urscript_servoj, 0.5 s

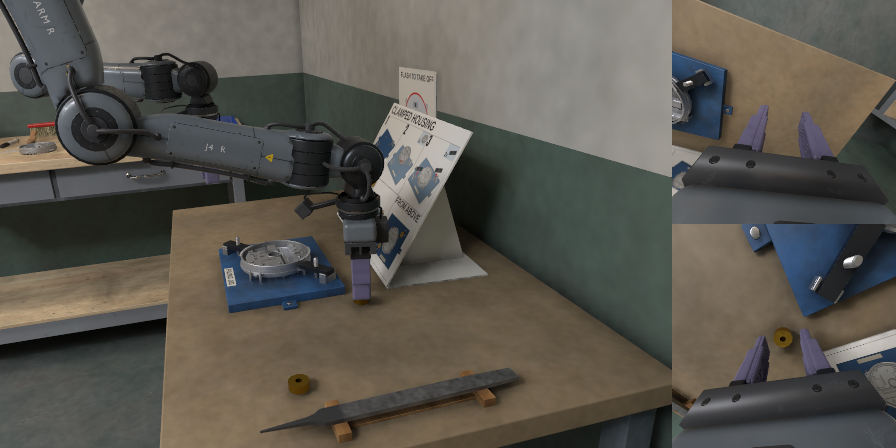R joints 7 0 -4 74 -2 -81 16, 464 -220 33, 0 0 -100, 17 98 0, 44. L joints -35 12 -17 129 5 -91 28, 214 188 141, 0 0 -100, -23 97 0, 44. Torso joints 678. Base. Camera 300 -1014 431, 15 93 -34, 98 -17 -5
servoj([0.1206, -0.0007, -0.0611, 1.2977, -0.0397, -1.4158, 0.2745]) # right
rq_move(134) # right
servoj([-0.6156, 0.2104, -0.2883, 2.2441, 0.0869, -1.5965, 0.4960]) # left
rq_move(136) # left
set_torso([0.678])
set_base([0.000, 0.000, 0.0000])

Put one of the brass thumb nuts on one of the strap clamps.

servoj([0.1361, 0.0002, -0.0627, 1.2222, -0.0373, -1.3537, 0.2732]) # right
